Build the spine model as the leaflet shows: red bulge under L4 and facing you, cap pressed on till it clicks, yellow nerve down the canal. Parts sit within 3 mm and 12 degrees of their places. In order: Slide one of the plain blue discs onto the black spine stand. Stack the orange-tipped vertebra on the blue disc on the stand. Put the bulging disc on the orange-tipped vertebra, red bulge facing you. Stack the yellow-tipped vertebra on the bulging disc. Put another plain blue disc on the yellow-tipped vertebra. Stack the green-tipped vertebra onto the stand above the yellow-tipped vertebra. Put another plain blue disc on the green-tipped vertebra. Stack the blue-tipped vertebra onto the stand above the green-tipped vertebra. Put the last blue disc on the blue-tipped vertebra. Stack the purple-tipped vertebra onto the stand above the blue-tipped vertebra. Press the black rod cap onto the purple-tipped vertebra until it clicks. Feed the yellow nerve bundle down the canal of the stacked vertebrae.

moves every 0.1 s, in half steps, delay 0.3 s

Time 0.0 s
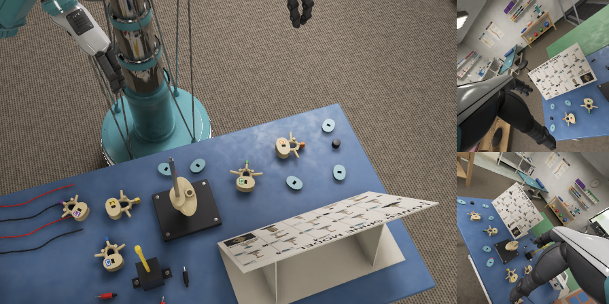C561 R443688405500600500564500423096t515488623i521606624m504606625e378690439 L529668429500600500435500576096t515512623i521394624m504394625e545644510

hold
R500504500 L500504500
R500514500e497512499 L500514500e494528496
R500526500e498526494 L500526500e489550494
R500538500e498536494 L500538500e489562494
R501546497e495540498 L500548500e490566496
R502554499e489540500 L500554500e490568496
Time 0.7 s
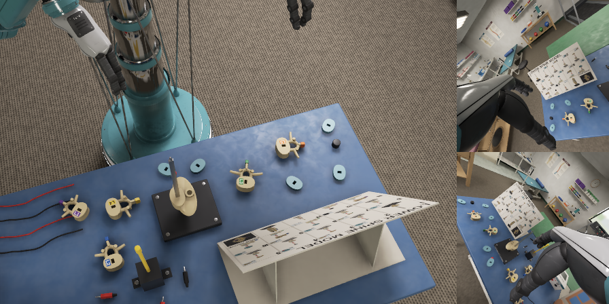C561 R443690405500600500564500423096t515488623i521606624m504606625e377691440 L529670429500600500435500576096t515512623i521394624m504394625e545646509

R502550499e491538495 L500548500e491560495
R499546498501500502500e498540494 L500542500e495554493
R499548498e499542498 L500544500e496556495
R502548499503500501500e500544500 L499546498e495556493
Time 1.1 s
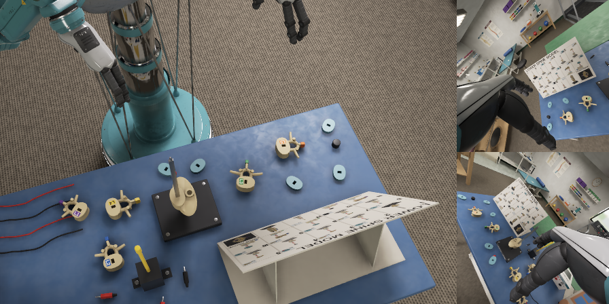C561 R443701405500600500564500423096t515488623i521606624m504606625e376699439 L529681429500600500436500576096t515512623i521394624m504394625e543660509

R502544499e503542497 L500540500e495552493
R501544497e503542497 L500538500e497550493
R501548497501500502500e500544500 L500542500e495554493
R502548499e502542499 L500544500e495554493
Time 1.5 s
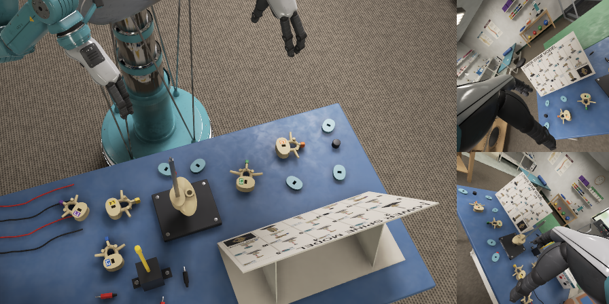C561 R443711405499600501564502423096t515488623i521606624m504606625e375708438 L529690429500600500435500576096t515512623i521394624m504394625e542673508

R502546499503500501500e502542499 L500542500e495552493
R502544499e501542497 L500538500e494552492
R501546497503500501500e501542497 L500538500e494554492
R501544497e503542497 L500536500e493554490
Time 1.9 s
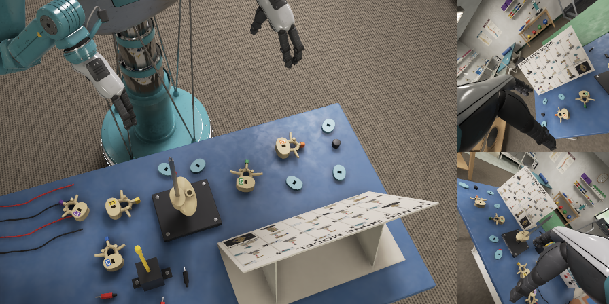C561 R443721404498600502564503423096t515488623i521606624m504606625e376718438 L529699429500600500435500576096t515512623i521394624m504394625e541684506

R500536500501500502500e507540491 L500530500e495550487
R500522500e507528491 L500518500e493538488
Le491520493
hold
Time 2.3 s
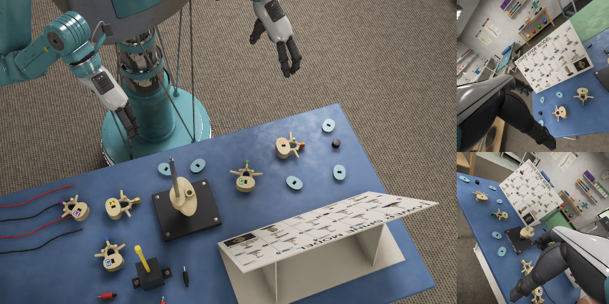C561 R443730404498600503564504423096t515488623i521606624m504606625e376727438 L529706429500600500435500576096t515512623i521394624m504394625e540696505

hold
L500502500
hold
B502500497
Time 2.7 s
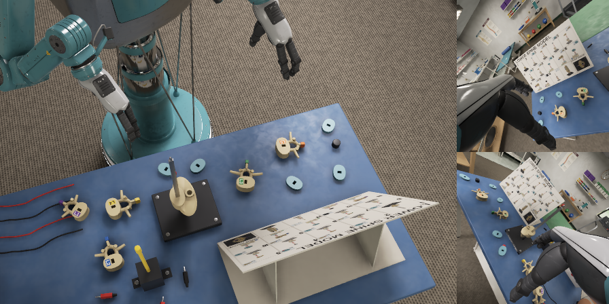C561 R443732404497600503564504423096t515488623i521606624m504606625e377730436 L529708429500600500435500576096t515512623i521394624m504394625e538701503

B510502487
B523504472
B536506456
B545507444
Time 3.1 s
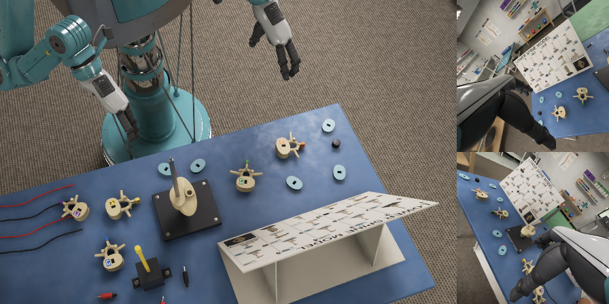C561 R443732404497600503564504423096t515488623i521606624m504606625e377730437 L529708429500600500436500577096t515512623i521394624m504394625e538701502

B551508437
R500500500 B552508435
B549507438
B543506445
